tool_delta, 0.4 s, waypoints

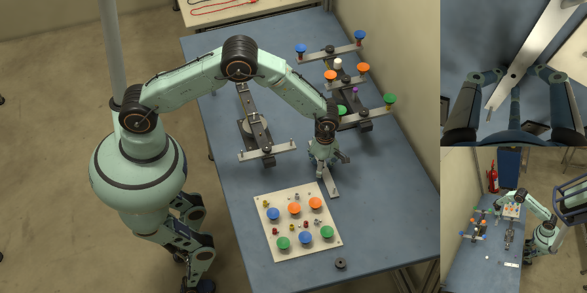R 201 1580 1155, 0 100 0, -98 0 -20, 40, tips 0 -21 148, 25 19 148, -25 19 147. Base. Camera 1597, -7 78 62, 100 9 0

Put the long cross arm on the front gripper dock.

R501500491500500500485t500524486i490478493m508479493 B500500500
